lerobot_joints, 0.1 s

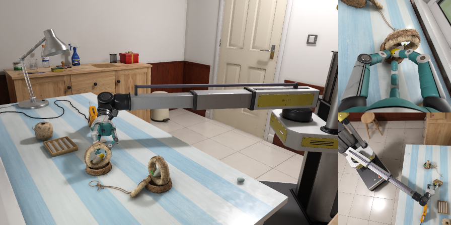R joints -18 266 266 62 -86 -2, 926 506 53, -20 86 -47, 96 26 7, 23, tips 0 -19 147, 17 10 146, -17 10 146. Torso joints 438. Camera 615 1309 498, 8 -94 -33, -99 -10 4
{"j1.pos": -17.6, "j2.pos": 265.9, "j3.pos": 265.9, "j4.pos": 62.0, "j5.pos": -86.1, "j6.pos": -2.2, "grip.pos": 16, "thumb_x.pos": 0.0, "thumb_y.pos": -19.3, "thumb_z.pos": 146.6, "index_x.pos": 16.6, "index_y.pos": 9.7, "index_z.pos": 146.2, "middle_x.pos": -17.0, "middle_y.pos": 9.9, "middle_z.pos": 146.5, "t1.pos": 437.9}

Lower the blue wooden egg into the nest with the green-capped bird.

{"j1.pos": -16.5, "j2.pos": 265.2, "j3.pos": 265.2, "j4.pos": 64.3, "j5.pos": -87.0, "j6.pos": -3.0, "grip.pos": 16, "thumb_x.pos": 0.0, "thumb_y.pos": -18.9, "thumb_z.pos": 146.2, "index_x.pos": 16.8, "index_y.pos": 9.7, "index_z.pos": 146.1, "middle_x.pos": -17.6, "middle_y.pos": 10.2, "middle_z.pos": 146.7, "t1.pos": 437.9}
